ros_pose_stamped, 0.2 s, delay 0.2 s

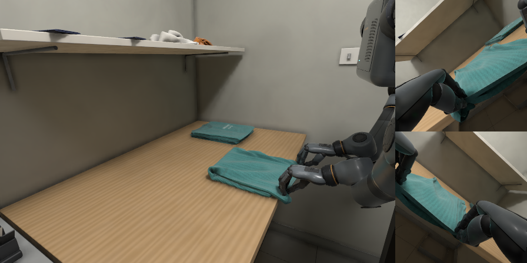R 258 -95 825, 47 -3 -88, 88 -8 47, 0, tips 14 42 123, 24 48 124, 6 51 126, -13 47 121. L 295 107 822, 46 -4 -89, -88 8 -46, 0, tips 15 -40 124, 24 -54 126, 6 -54 126, -13 -48 121. Base. Camera 255 826 1251, 45 -84 -31, -89 -46 -3
right_pose: {position: {x: 0.2580, y: -0.0951, z: 0.8252}, orientation: {x: 0.716, y: 0.655, z: 0.166, w: 0.175}}
right_gripper: {position: 0.0000}
right_thumb: {thumb_x: 0.0136, thumb_y: 0.0419, thumb_z: 0.1226}
right_index: {index_x: 0.0235, index_y: 0.0479, index_z: 0.1240}
right_middle: {middle_x: 0.0056, middle_y: 0.0512, middle_z: 0.1256}
right_ring: {ring_x: -0.0126, ring_y: 0.0472, ring_z: 0.1212}
left_pose: {position: {x: 0.2955, y: 0.1070, z: 0.8217}, orientation: {x: -0.656, y: 0.716, z: -0.174, w: 0.160}}
left_gripper: {position: 0.0000}
left_thumb: {thumb_x: 0.0153, thumb_y: -0.0402, thumb_z: 0.1239}
left_index: {index_x: 0.0240, index_y: -0.0536, index_z: 0.1259}
left_middle: {middle_x: 0.0056, middle_y: -0.0538, middle_z: 0.1258}
left_ring: {ring_x: -0.0126, ring_y: -0.0480, ring_z: 0.1213}
base: {forward: 0.0000, left: 0.0000, turn_left: 0.000}

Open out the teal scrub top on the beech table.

right_pose: {position: {x: 0.2559, y: -0.0967, z: 0.8235}, orientation: {x: 0.716, y: 0.655, z: 0.166, w: 0.175}}
right_gripper: {position: 0.0459}
right_thumb: {thumb_x: 0.0170, thumb_y: 0.0115, thumb_z: 0.1231}
right_index: {index_x: 0.0268, index_y: 0.0803, index_z: 0.1253}
right_middle: {middle_x: 0.0056, middle_y: 0.0766, middle_z: 0.1247}
right_ring: {ring_x: -0.0157, ring_y: 0.0800, ring_z: 0.1216}
left_pose: {position: {x: 0.2955, y: 0.1072, z: 0.8216}, orientation: {x: -0.656, y: 0.716, z: -0.174, w: 0.160}}
left_thumb: {thumb_x: 0.0238, thumb_y: -0.0812, thumb_z: 0.0999}
left_index: {index_x: 0.0220, index_y: -0.0254, index_z: 0.1118}
left_middle: {middle_x: 0.0056, middle_y: -0.0392, middle_z: 0.1177}
left_ring: {ring_x: -0.0132, ring_y: -0.0482, ring_z: 0.1212}
